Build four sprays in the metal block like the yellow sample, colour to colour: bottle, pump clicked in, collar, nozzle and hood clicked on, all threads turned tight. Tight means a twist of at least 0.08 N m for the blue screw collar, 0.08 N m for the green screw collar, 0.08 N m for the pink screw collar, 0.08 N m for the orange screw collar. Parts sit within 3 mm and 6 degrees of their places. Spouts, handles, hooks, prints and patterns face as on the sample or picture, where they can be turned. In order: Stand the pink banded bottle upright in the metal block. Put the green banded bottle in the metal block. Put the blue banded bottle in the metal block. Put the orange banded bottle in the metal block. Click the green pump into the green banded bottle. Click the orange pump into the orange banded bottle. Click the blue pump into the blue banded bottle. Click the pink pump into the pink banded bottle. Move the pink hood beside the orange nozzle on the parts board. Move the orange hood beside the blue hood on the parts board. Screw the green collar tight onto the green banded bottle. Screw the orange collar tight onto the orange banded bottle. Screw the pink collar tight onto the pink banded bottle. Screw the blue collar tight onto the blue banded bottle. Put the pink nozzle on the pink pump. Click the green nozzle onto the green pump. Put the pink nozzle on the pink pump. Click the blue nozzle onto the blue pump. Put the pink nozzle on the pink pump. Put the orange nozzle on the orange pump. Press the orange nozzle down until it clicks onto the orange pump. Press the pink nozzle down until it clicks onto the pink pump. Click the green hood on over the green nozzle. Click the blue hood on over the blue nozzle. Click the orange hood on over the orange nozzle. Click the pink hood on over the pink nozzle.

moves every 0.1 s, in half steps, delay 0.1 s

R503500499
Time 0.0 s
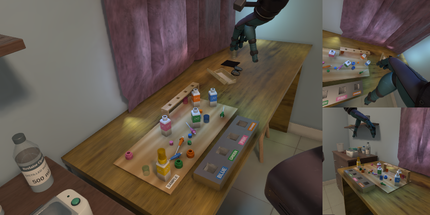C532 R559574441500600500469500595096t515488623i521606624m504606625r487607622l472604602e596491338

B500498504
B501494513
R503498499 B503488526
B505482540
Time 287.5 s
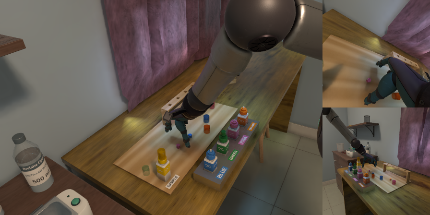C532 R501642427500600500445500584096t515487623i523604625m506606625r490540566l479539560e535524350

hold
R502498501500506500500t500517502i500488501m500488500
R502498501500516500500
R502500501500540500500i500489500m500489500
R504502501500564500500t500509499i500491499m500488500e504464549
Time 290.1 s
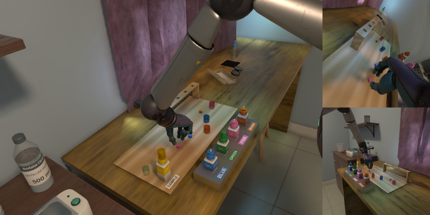C532 R501646427500600500563500578022t515528625i523566626m506565625r490540566l479539560e536523392

R504528501
R502516501t500506500i500495500m500495500
R502508501
R502502501499502502500t500506500i500494500m500495500
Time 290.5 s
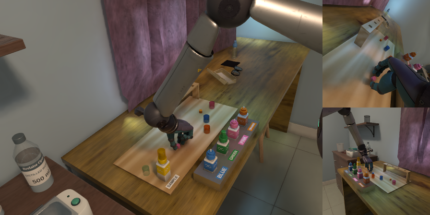C532 R501652427500600500559499580021t515529625i523565626m506564625r490540566l479539560e535527392

Rt500506500i500494500m500495500
Rt500505500i500494500m500495500
Rt500501500i500494500m500499500
Rt500504498i500498499m500498499
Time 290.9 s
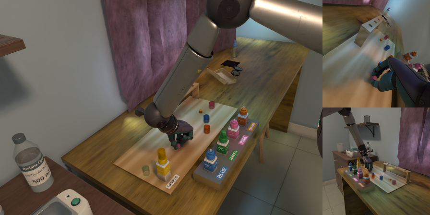C532 R501652427500600500560500580009t515534625i524558626m506559626r490540566l479539560e535527392

Rt501509497i499497498m500496498r500500498l500500498
Rt501511497r500500497l501500497
Rt501508498
Rr500500497l501500497
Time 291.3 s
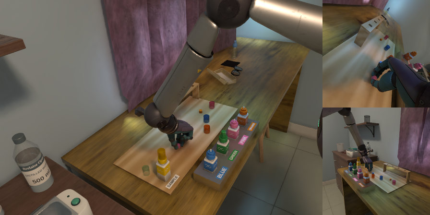C532 R501652427500600500560500580008t515535625i524558625m506558626r490540565l479539558e535527392

R506496500500496500500r500500497
R513490501500490500500l500500498
R530478501500472500500r500500497l500501498
R556458505502446501500r500501498
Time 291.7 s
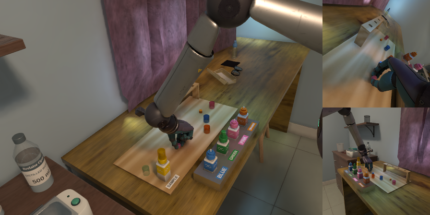C532 R502652427500600500558500581008t515536625i524558625m506558626r490540561l479539555e535526392

R579442506502424501500r500501498l500501498e536398452
R593432505502410501500t500508498i499496499m500496498r500501498e544392432
R592434502500410500500t501509497i499495498m499495497l500501498e541410413
R578448499499426497500r500501498e528440408
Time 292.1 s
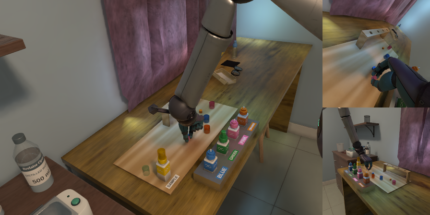C532 R512644428499600501523499597008t515536625i524558625m507558626r490541559l479540553e540511385

R563460497499444497500e518464423
R552468499499456497500i499496499m500496499l500501499e520468471
R549472502499460497500r499501499e534458533
R548470504498460499500e551448583
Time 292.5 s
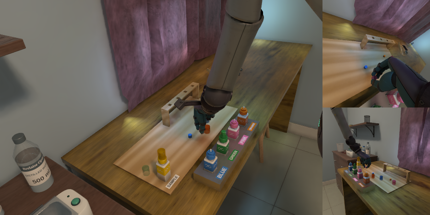C532 R524636428499600501485499599007t515536624i524557625m506558625r490542557l478541552e544502373

R554464504500450500500e575440620
R561454503499436502500
R570448502499426502500
R575452502499422502500
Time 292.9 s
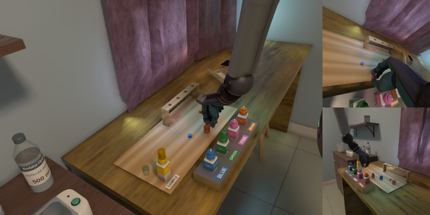C532 R533630429501600500458500591007t515536624i523558626m506558626r490542557l478542551e556492390

R577460500499422502500
R575472502499424502500
R566488502500434500500
R553500502500448500500
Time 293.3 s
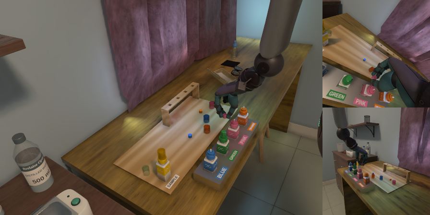C532 R545623429500600500423500563007t515536624i523558626m506558626r490542557l478542551e577484407

R532506500500468500500
R517504500
R506502500500494500500
Rt500508497i499495498m500495497r500501499
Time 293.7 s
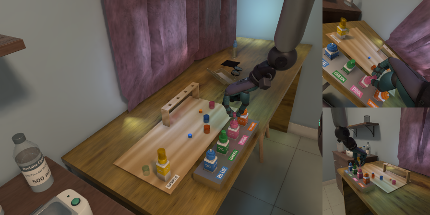C532 R552623429500600500410500544007t515536624i523558626m506558626r490542557l478542551e587484416

hold
R501498498
hold
Rt500510498m500496499
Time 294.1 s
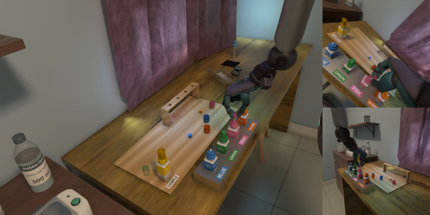C532 R552623429500600500410500543007t515535624i523557625m506557625r490543556l478542551e588484416

R503498499499496502500t501517495i499493498m500493497r500500501
R503500499499490502500t502523491i498489496m499490495
R503500499500478500500t502523491m499489495
R501500498500466500500r500500499
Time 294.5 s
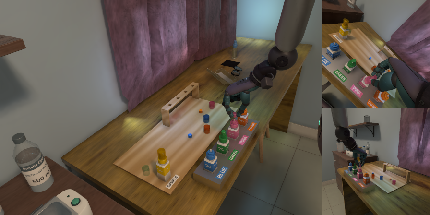C532 R552623429499600500408499540005t515537624i524557625m506558625r490543557l478542551e588484417

R501502498500464500500i498488496
R501508498500470500500m500489495
R503514499
R501518498498492499500
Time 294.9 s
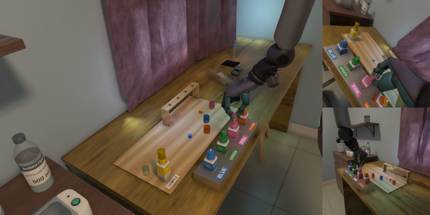C532 R552624429500600500402500522005t515537624i524557626m506558625r490543556l478542551e593486420

R501518498
R503518499
R503518497
R503518499
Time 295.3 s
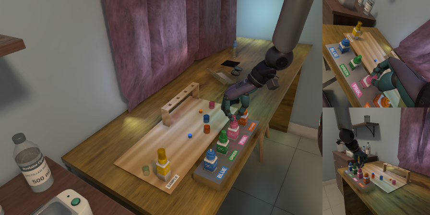C532 R552626429500600499402500520005t515537624i524556625m506557625r490543556l478542551e593488423

R503518499500500500500
hold
R503506499
R503500499
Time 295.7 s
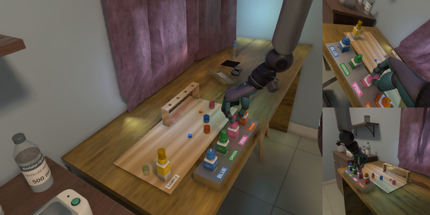C532 R552628429500600500402500519003t514538624i524555625m506557624r490543556l478542551e591489425

R501496498
R501492498
R501490498
hold
